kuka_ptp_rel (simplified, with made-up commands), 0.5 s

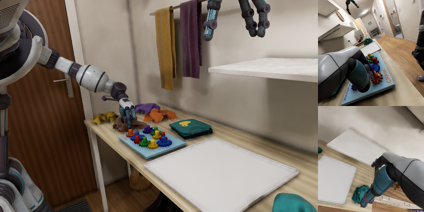R joints 126 77 -93 124 80 -80 48, 563 -355 524, 0 0 -100, 100 0 0, 119, tips 21 -14 152, 30 130 154, 6 130 155. L joints 49 80 -71 99 146 -51 -98, 455 377 78, -3 -35 -94, -22 92 -34, 0, tips 30 -54 100, 26 -58 153, 9 -54 93. Torso joints 551. Camera 165 -845 518, 35 90 -26, 92 -38 -8

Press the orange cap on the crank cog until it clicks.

R: PTP_REL {A1 0.12, A2 0.68, A3 0.13, A4 0.37, A5 0.16, A6 0.02, A7 -0.26}
L: PTP_REL {A1 0.74, A2 2.16, A3 1.03, A4 3.00, A5 -0.58, A6 0.02, A7 2.38}
L: SET_index({index_x -0.1, index_y -1.4, index_z 0.1})
